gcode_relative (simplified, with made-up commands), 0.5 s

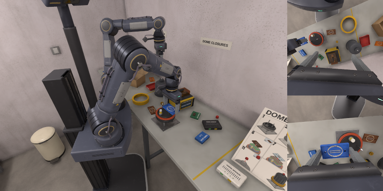R 418 -54 1035, 1 -1 -100, -44 90 -1, 89. L 397 195 1234, 0 0 -100, 0 100 0, 110. Base. Camera 233 -689 1548, 4 84 -54, 99 -9 -7

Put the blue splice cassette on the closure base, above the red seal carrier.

T1 G91 G1 X-12.5 Y71.0 Z-13.9 A0.2 B-0.1 C-0.5 S79.3
T2 G91 G1 X-0.1 Y0.8 Z-0.1
